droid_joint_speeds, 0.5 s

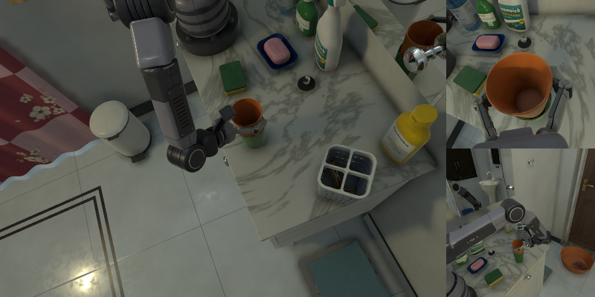R joints 19 67 80 37 86 22, 416 -14 940, -40 78 -49, 89 46 1, 70. Camera 764 -73 1597, -41 -4 -91, 35 92 -20

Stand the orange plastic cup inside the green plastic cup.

[0.00, 0.07, -0.04, 0.00, -0.02, -0.02, 0.00]
